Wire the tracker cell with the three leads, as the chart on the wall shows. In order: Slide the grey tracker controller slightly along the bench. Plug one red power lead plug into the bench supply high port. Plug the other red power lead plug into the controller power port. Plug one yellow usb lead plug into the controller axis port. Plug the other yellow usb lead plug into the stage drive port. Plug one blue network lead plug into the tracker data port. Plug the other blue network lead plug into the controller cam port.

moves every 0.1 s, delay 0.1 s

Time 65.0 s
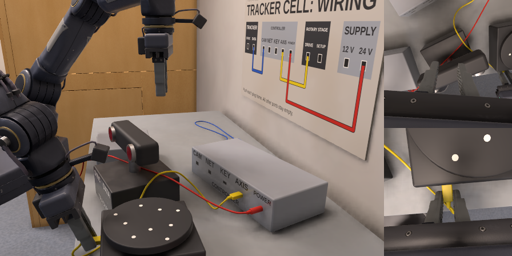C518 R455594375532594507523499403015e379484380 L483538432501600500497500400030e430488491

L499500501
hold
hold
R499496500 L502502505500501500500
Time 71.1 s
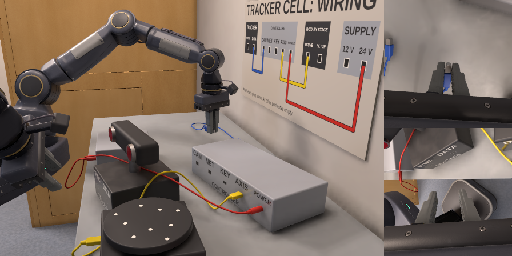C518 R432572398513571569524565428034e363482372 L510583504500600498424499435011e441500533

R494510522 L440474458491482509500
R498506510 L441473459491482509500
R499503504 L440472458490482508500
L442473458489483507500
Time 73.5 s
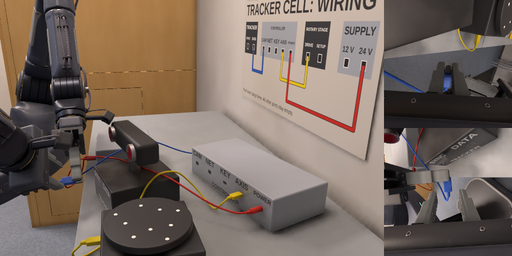C518 R431575404512567573523570433034e366484371 L438581411524571434523429433011e408474490

hold
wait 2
R500499501 L500500502
R500499502 L500500502499500500500
hold
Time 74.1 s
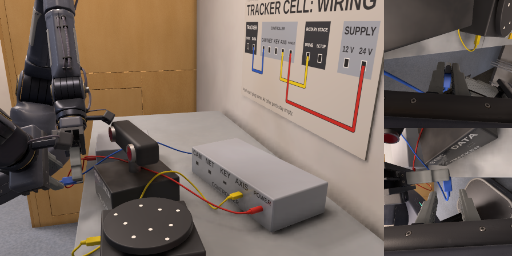C518 R431575404512567573523570433034e366484371 L438582411524571433522429433011e408474490

L499500501
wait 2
R499501502
R499502504501499500500
R500505507
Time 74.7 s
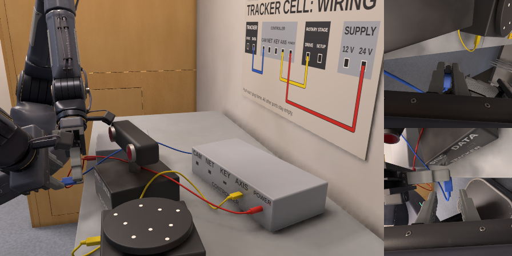C518 R431575405511567574523570433034e366485371 L438582411524570433522429433011e408474490

R500508510501499499500
R500511513
R500511514
R501509512
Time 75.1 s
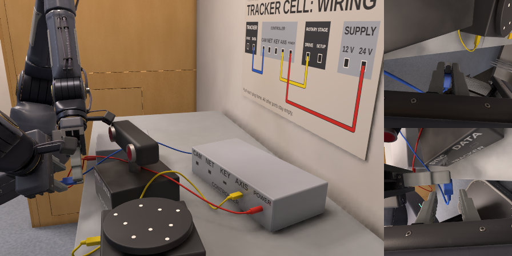C518 R431579408511566575524571434034e369486370 L438582411524570433522429433011e408474490

R501506509
R500503505
hold
hold
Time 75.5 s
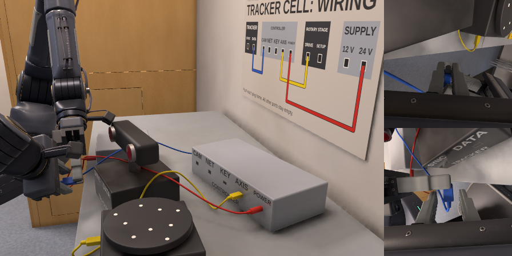C518 R432582411511566575525571434034e370487370 L438582411524570433522429433011e408474490

R499499501500500500466
hold
hold
hold
hold
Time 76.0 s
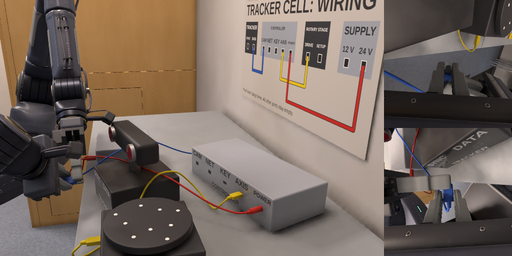C518 R432582411511566575524571434015e370487370 L438582412524570433522429433011e408474490

hold
hold
hold
L499500501500500500519
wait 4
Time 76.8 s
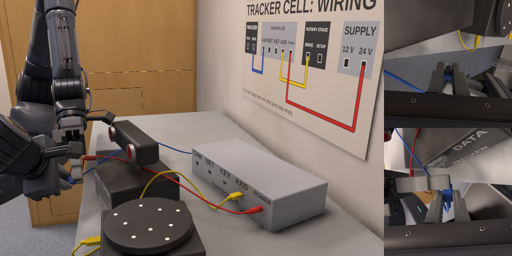C518 R432582411511566575525571434015e370487370 L438582412524570433523429433026e408474490

hold
L499498502
L498494506
L495487512
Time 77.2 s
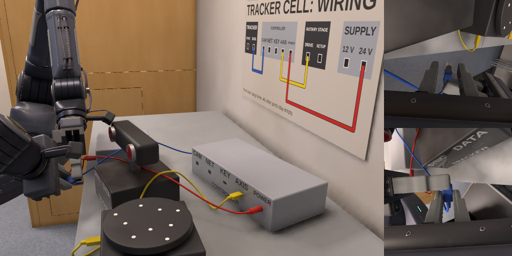C518 R432582411511566575525571434015e370487370 L438581412524571433523429433030e408474492

L491479523502500500500
R499500501499500500500 L488475533507500502500
R501502500495499498500 L487480543517500506500
R503504498491498496500 L487487550527500510500
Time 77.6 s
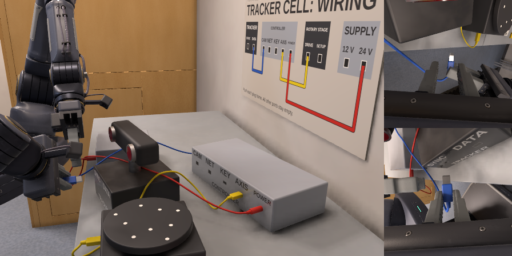C518 R432582411511567573525569432015e370487370 L434573425521578441525438426030e403469509

R506508495483496493500 L486491556534500512500
R510513492472494489500 L484491562539500514500
R513516489464493486500 L484491557536500513500
R515518487461492483500 L488492543527500510500
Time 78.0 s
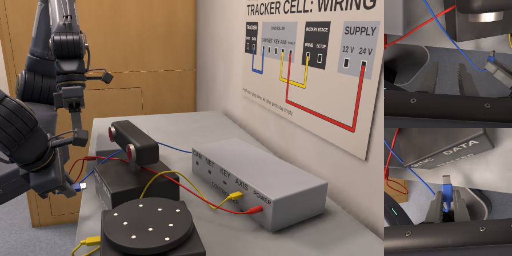C518 R436587408517587547538538416015e370481378 L428569448506599485531484406030e400469518

R514516489467493484500 L493495526517500506500
R510513494478495489500
R504509497489498494500
R501505498 L499500500
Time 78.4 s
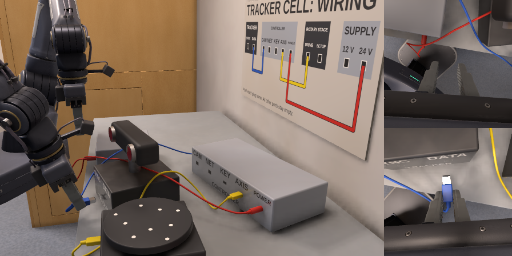C518 R440593405529594518548502412015e373478389 L427568454501600500532500405030e401469516

R499501499499500499500
hold
hold
R499499501
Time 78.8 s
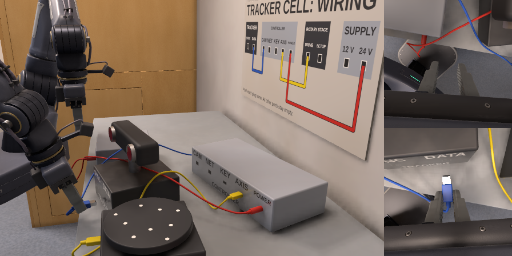C518 R440593405530594517548501412015e374478389 L427568454501600500532500405030e401469516

hold
R500499501
R501500501
R504500502499499500500
R508500503
R511500505
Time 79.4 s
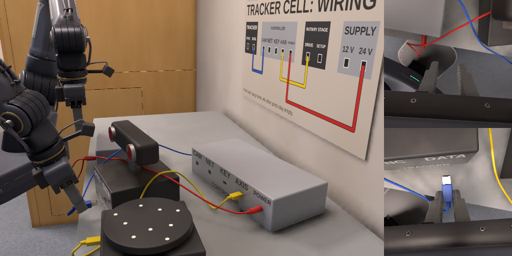C518 R442594405530594517549500413015e375478390 L427568454501600500532500405030e401469516

R511500506
R510499507
R509499506
R508499505
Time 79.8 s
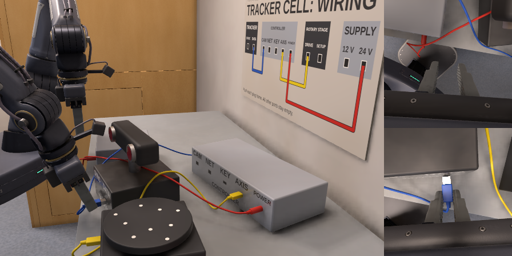C518 R446594407530594516549500413015e378479392 L427568454501600500532500405030e401469516

R508499506
R508499506
R508499506
hold
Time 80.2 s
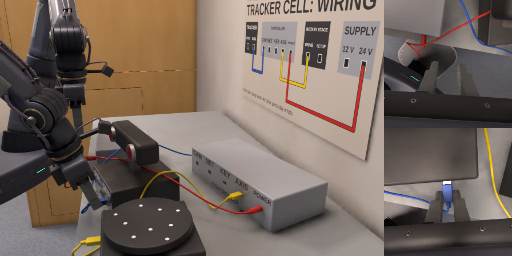C518 R448594408529594516549500413015e380480393 L426568454501600500532500405030e401469516

R505499504
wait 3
R503499503500500499500
R501499502
R499500501
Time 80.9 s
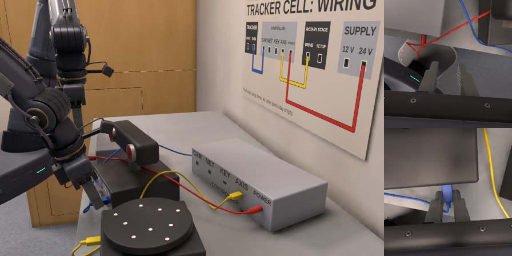C518 R449594408528595516549500413015e380480393 L426568454501600500532500405030e401469516

R497500500
hold
hold
hold
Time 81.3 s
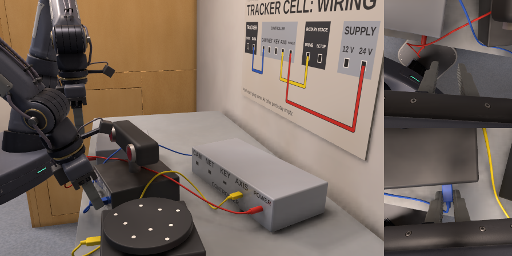C518 R449594408530594516549500413015e380480393 L427568454501600500532500405030e401469516

R497499500500500500512 L499499501500500500503
hold
hold
hold
hold
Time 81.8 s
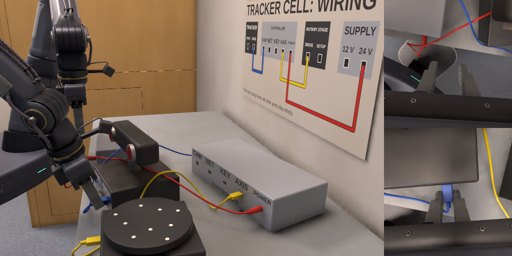C518 R448594408530594516549500413026e380479392 L427568454501600500532500405033e401469516

hold
R499497500 L502496501
R498491500 L508490502500499500500
R496481499e487492505 L519479505500498500500
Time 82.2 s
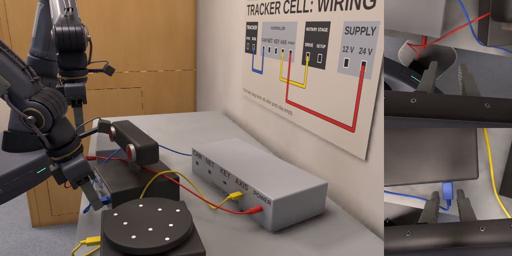C518 R448592408530594516549500413027e378479392 L428566454501600500532500405033e400469517

R494470497 L532467508500497500500
R490462498499500501500 L545464511500496500500
R484457497498500502500 L556470513500495500500
R472461499497500505500 L562484515501495500500
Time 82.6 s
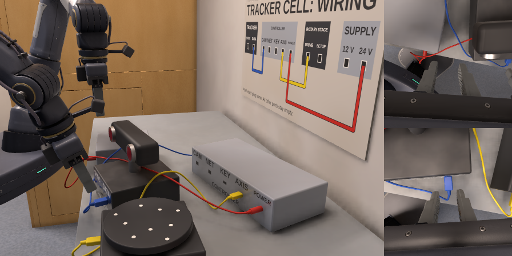C518 R444578407529595515549499413027e367473395 L445553458501600500537500407033e402469519

R457469500496500509500 L566498515501495499500
R453479502495500510500 L567510516500495499500
R464488502496500508500 L563519515500495500500
R478493502497500505500 L563524515500495500500
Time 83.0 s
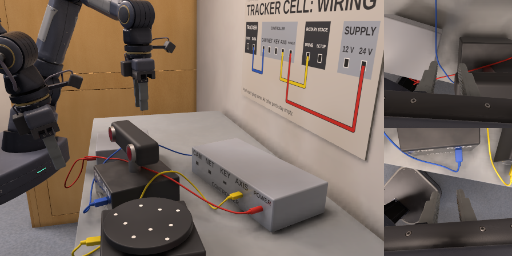C518 R428568407518598510549500413027e351469395 L473556464500600500544500410033e415474511

R490497501 L564527515500495499500
L562526515500495499500
R498500500500500501500 L561526514500495499500
L561526514500495499500
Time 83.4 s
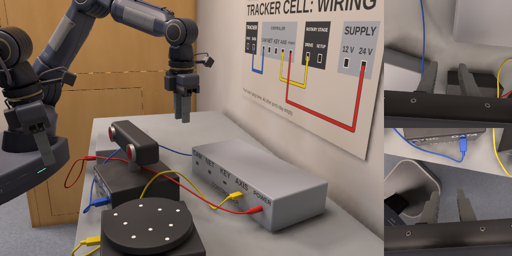C518 R425568407515598508549500413027e350469395 L499566470500600501550501413033e432486504

L560526513499495499500
L549522511499496499500
L534516508500497499500
L519508504
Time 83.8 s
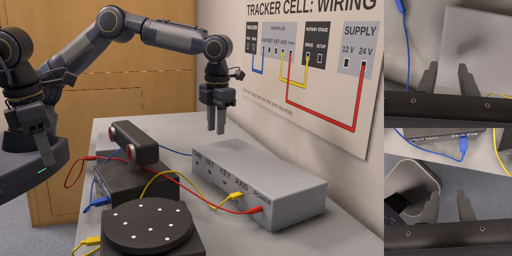C518 R426568407515599508548500413027e350469395 L520575474500600500555500417033e446504500

L507503501
hold
hold
hold
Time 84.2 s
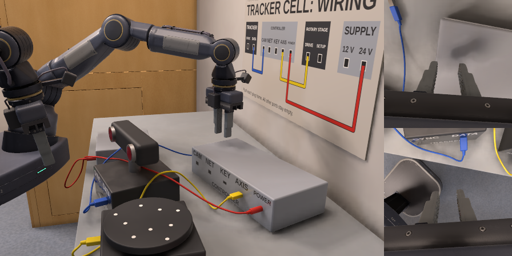C518 R425568407515599508549500413027e350469395 L522576475500600501555500417033e448506499

hold
hold
L499498499
hold
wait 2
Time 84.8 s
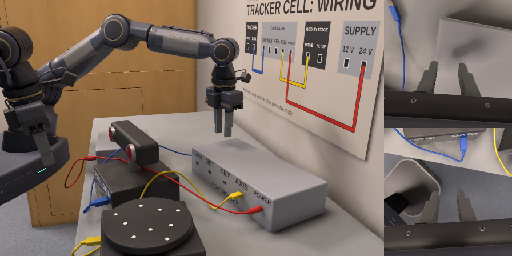C518 R425568407515599508548500413027e350469395 L522576474500600501555500417033e448506499

B500500501
B503498510
B507495527
B512492545
B516491558
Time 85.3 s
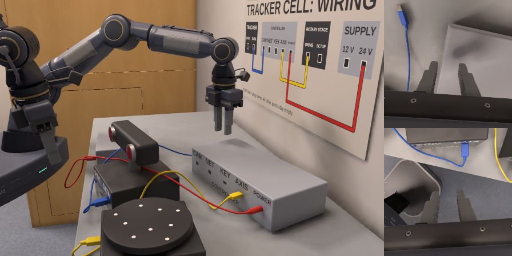C518 R431568411515598509555500416027e357469393 L523576484500600501561500421033e447507503

B517490562
R499499501 B516490560
B513492552
B509495535
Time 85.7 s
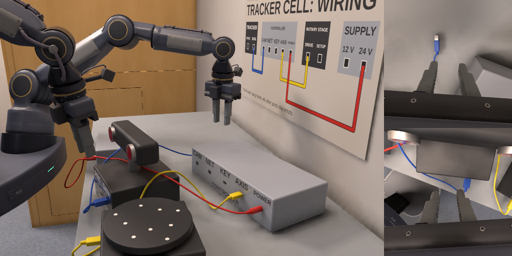C518 R445568420513599512568500426027e374469391 L523576508500600501574500432033e445506515

hold
hold
hold
hold
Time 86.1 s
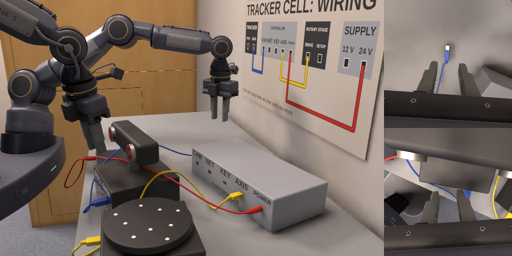C518 R446568422512599512570500428027e377469391 L522576512500600500575500434033e444506516

hold
hold
hold
L498513500
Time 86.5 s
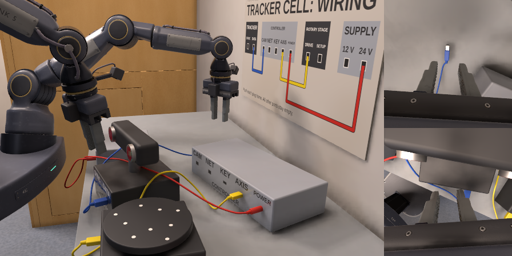C518 R447568422512599512570500428027e377469391 L522576512500600501575500434033e444506516

L498526500
L498535500
L499531500
L498521500
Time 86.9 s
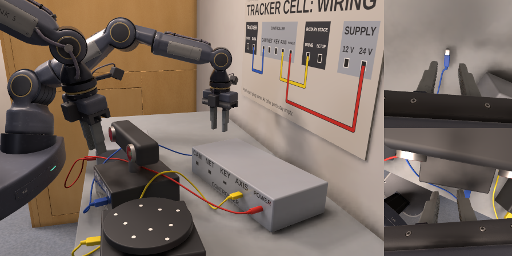C518 R447568422512599512570500428027e377469391 L522589512500600501575500434033e446510517

hold
L499499500
hold
L499500500
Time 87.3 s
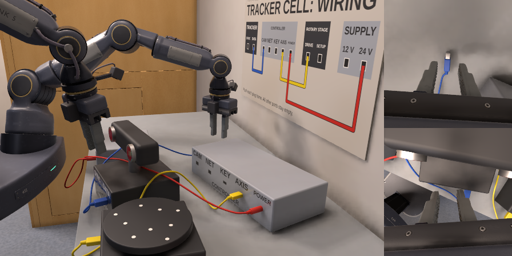C518 R447568422512599512570500428027e377469391 L522590512500600501575500434033e446510517

L499504500499499500500
L499509501
L499515501500498500500
L499520501500498500500
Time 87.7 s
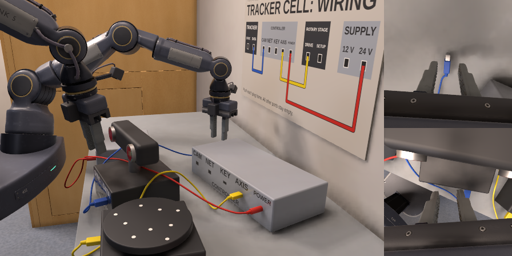C518 R447568422512599512570500428027e377469391 L522594512500600500576500435033e447512517

L499521501
L499518501
L499512500
L499507500
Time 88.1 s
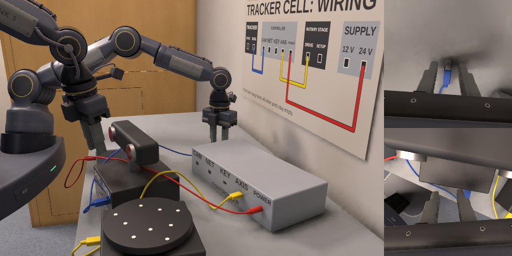C518 R447568422512599512570500428027e377469391 L522602512500600500577500436033e449515517

L499503500
hold
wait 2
R499499500500500500507 L499499500500500500467
hold
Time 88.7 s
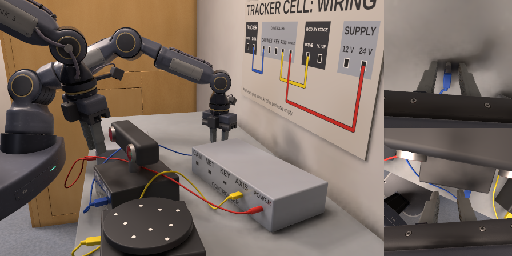C518 R447568422512599512570500428027e377469391 L522603512500600500577500436033e449515517

hold
R499500500
hold
hold
